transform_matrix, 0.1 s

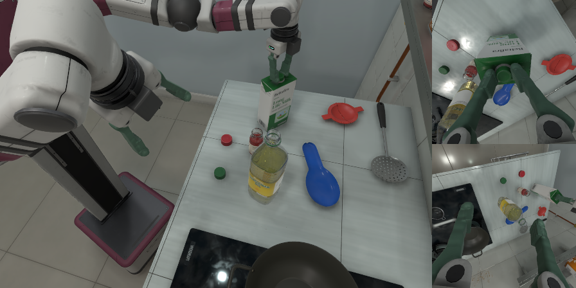R 526 46 415, -3 37 -93, 9 93 36, 96. L 540 480 212, 5 -2 -100, 25 97 0, 24. Camera 782 -128 742, -38 46 -81, 81 58 -5
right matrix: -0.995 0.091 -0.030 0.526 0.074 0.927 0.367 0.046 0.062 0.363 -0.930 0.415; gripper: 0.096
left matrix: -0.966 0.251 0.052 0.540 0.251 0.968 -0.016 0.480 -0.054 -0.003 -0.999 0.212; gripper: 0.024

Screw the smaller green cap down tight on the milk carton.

right matrix: -0.995 0.092 -0.033 0.529 0.074 0.928 0.365 0.049 0.064 0.361 -0.930 0.415
left matrix: -0.966 0.256 0.044 0.540 0.255 0.967 -0.015 0.483 -0.046 -0.003 -0.999 0.212; gripper: 0.042
